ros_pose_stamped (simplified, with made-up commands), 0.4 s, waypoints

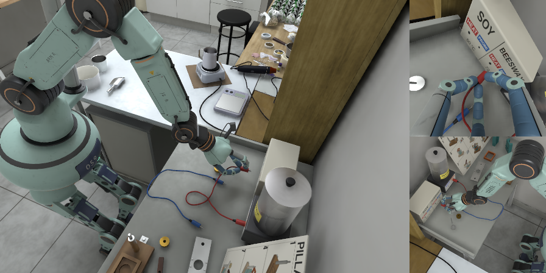R 581 60 65, 70 14 -70, 32 -94 12, 13, tips 0 -9 146, 20 11 147, -9 7 144. Base. Camera 563 -449 745, -14 66 -74, 97 24 4
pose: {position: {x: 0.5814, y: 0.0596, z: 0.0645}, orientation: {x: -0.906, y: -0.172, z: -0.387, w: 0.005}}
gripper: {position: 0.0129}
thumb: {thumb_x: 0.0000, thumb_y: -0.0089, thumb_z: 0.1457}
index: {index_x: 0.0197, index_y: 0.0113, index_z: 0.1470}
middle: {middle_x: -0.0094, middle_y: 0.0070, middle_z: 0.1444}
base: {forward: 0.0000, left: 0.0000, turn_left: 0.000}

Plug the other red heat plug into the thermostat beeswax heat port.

pose: {position: {x: 0.5965, y: 0.0638, z: 0.0536}, orientation: {x: -0.897, y: -0.165, z: -0.410, w: -0.003}}
gripper: {position: 0.0000}
thumb: {thumb_x: 0.0000, thumb_y: -0.0056, thumb_z: 0.1440}
index: {index_x: 0.0190, index_y: 0.0111, index_z: 0.1469}
middle: {middle_x: -0.0058, middle_y: 0.0027, middle_z: 0.1420}
